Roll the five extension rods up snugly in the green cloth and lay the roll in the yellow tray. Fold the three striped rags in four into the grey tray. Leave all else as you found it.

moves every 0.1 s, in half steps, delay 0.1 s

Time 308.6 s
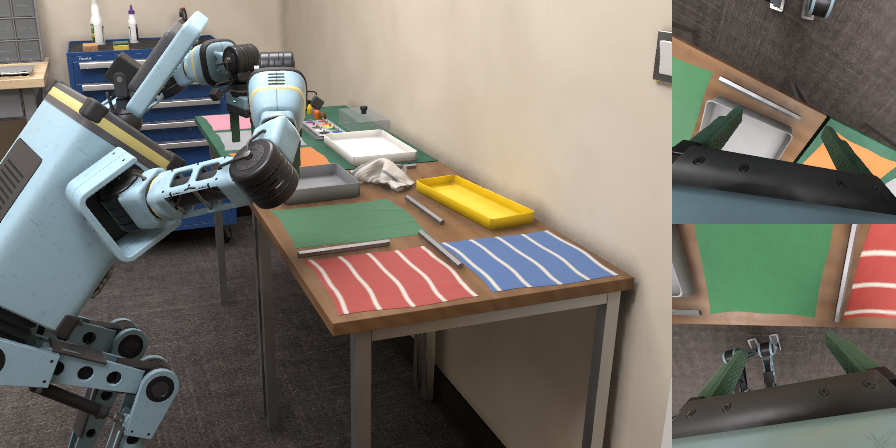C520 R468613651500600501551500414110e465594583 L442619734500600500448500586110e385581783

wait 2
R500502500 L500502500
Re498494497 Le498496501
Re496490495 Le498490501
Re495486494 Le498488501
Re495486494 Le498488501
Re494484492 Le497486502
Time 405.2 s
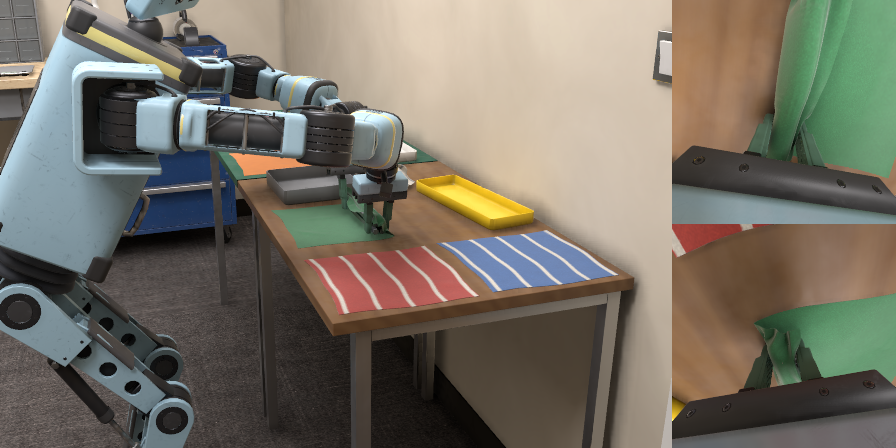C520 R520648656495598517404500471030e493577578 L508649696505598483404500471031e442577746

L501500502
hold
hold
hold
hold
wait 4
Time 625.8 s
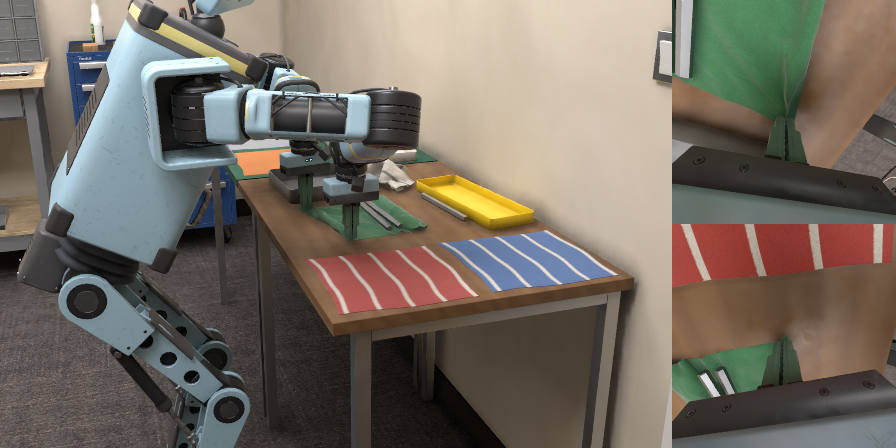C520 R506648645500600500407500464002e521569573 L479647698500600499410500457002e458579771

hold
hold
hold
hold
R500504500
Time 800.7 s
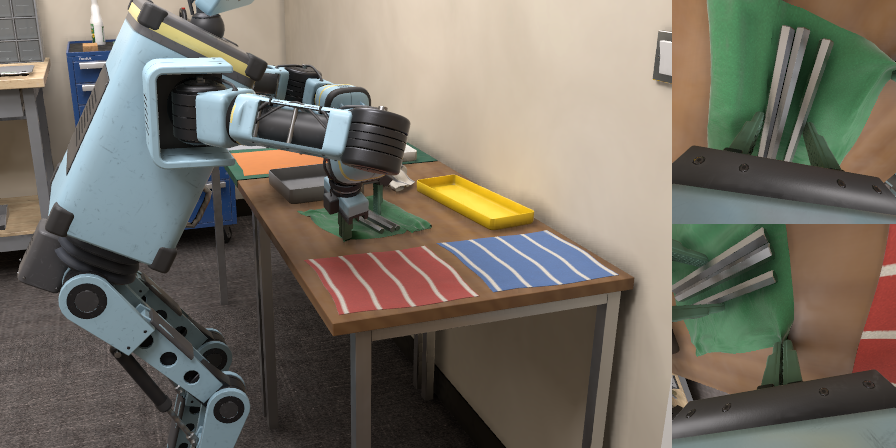C520 R503647644500593538545534417002e512572550 L514648677500600500413500451056e477583745

hold
L499500498500500500497
L496500498
L496500498500500500497
hold
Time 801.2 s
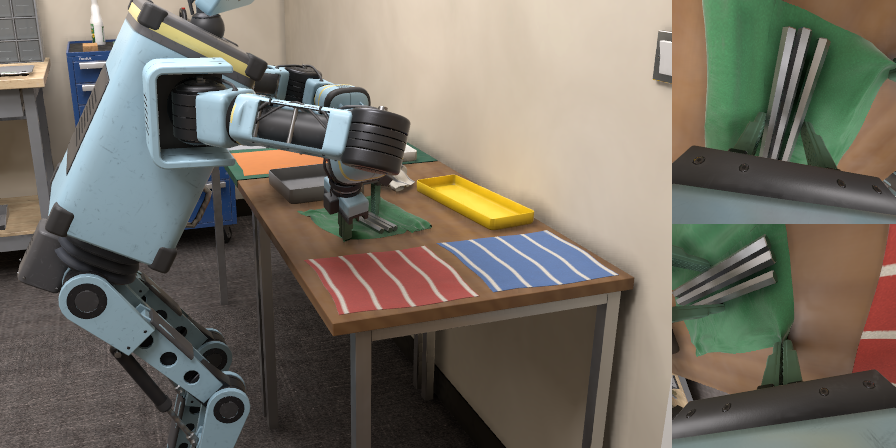C520 R503647644500593538545534417002e512572550 L513648677500600500413500451047e477583744

hold
hold
hold
hold
L500500500500500500497
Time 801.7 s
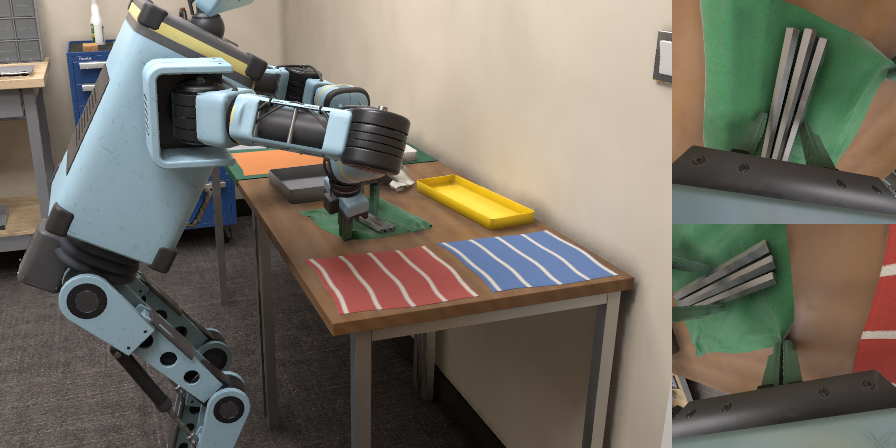C520 R503647644500593538545534417002e512572550 L513648677500600500413500451047e477583744

L500500500500500500496
hold
hold
hold
hold
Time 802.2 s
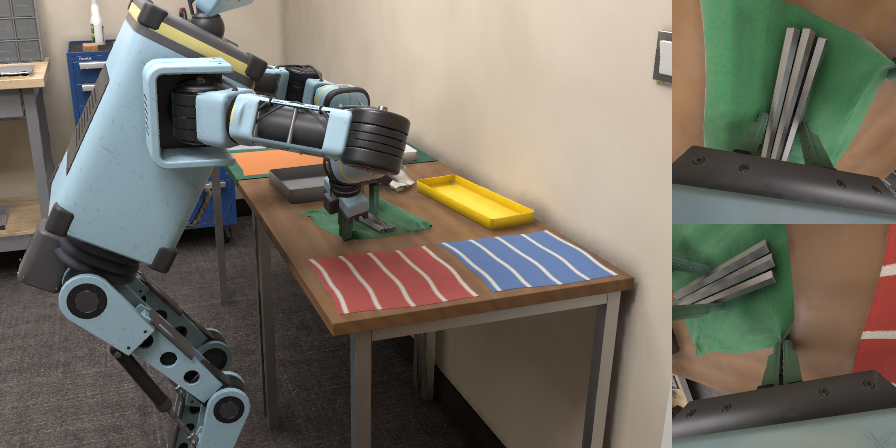C520 R503647644500593538545534417002e512572550 L513648677500600500413500451044e477583744

L500500500500500500505
hold
hold
hold
hold
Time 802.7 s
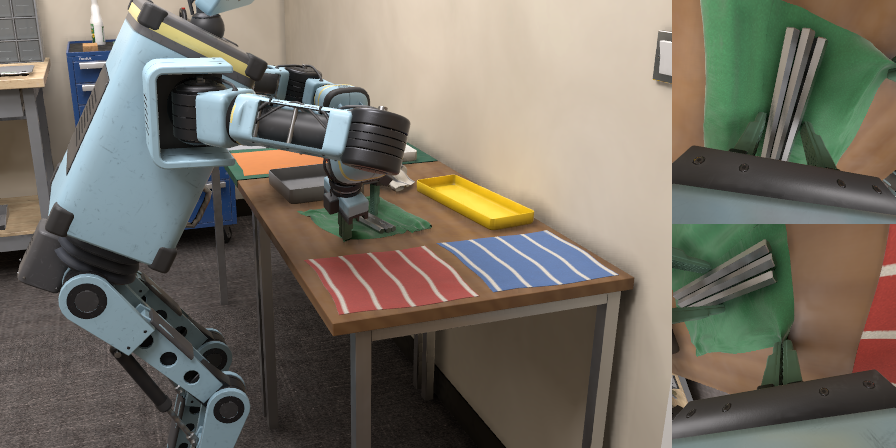C520 R503647644500593538545534417002e512572550 L513648677500600500413500451049e477583744

hold
L500490500
L498478501500500500497
L499468506
L501464514500500500496
L503464536
